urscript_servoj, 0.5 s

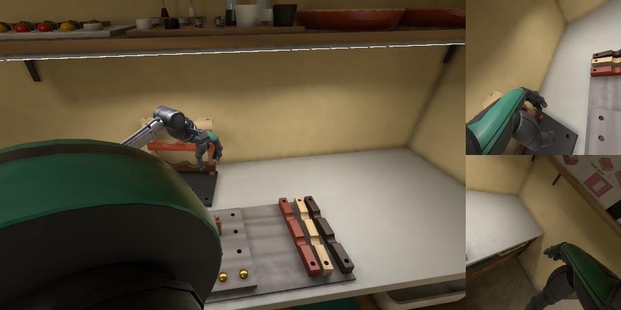R joints 73 28 -42 112 48 -116 54, 464 -92 423, 0 0 -100, 100 0 0, 96, tips 15 -12 123, 21 106 124, 4 106 125, -13 107 122, -28 104 102. L joints -41 51 57 105 64 -64 -1, 327 612 203, 4 3 -100, -95 -30 -5, 49, tips 14 -15 125, 23 -79 125, 6 -79 126, -10 -40 66, -21 -39 60. Torso joints 387. Base. Head 56 33. Camera 58 74 616, 47 69 -55, 82 -57 -1
servoj([1.2723, 0.4828, -0.7332, 1.9594, 0.8342, -2.0190, 0.9357]) # right
rq_move(0) # right
set_thumb([0.015, -0.012, 0.123]) # right
set_index([0.021, 0.106, 0.124]) # right
set_middle([0.004, 0.106, 0.125]) # right
set_ring([-0.013, 0.107, 0.122]) # right
set_little([-0.028, 0.104, 0.102]) # right
servoj([-0.7227, 0.8958, 0.9892, 1.8369, 1.1192, -1.1096, -0.0160]) # left
rq_move(124) # left
set_thumb([0.014, -0.015, 0.125]) # left
set_index([0.023, -0.079, 0.125]) # left
set_middle([0.006, -0.079, 0.126]) # left
set_ring([-0.010, -0.040, 0.066]) # left
set_little([-0.021, -0.039, 0.060]) # left
set_torso([0.387])
set_base([0.000, 0.000, 0.0000])
set_head([0.9690, 0.5698])

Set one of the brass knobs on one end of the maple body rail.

servoj([1.2714, 0.4835, -0.7333, 1.9603, 0.8339, -2.0184, 0.9360]) # right
servoj([-0.7854, 0.7825, 0.9565, 1.9751, 1.3069, -1.1095, -0.3751]) # left
rq_move(123) # left
set_thumb([0.015, -0.015, 0.125]) # left
set_base([0.000, 0.000, 0.0002])
